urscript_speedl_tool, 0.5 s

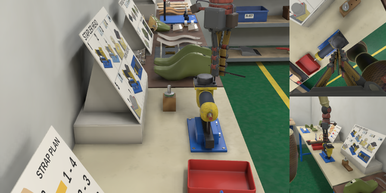R 195 359 1042, -2 100 0, 63 1 77, 3. Base. Camera 1355, -1 39 92, 100 3 0

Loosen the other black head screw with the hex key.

speedl(in_tool([0.005, -0.008, 0.000, 0.00, 0.00, 2.21]), a=5)
rq_move(255)
set_base([0.000, 0.000, 0.000])
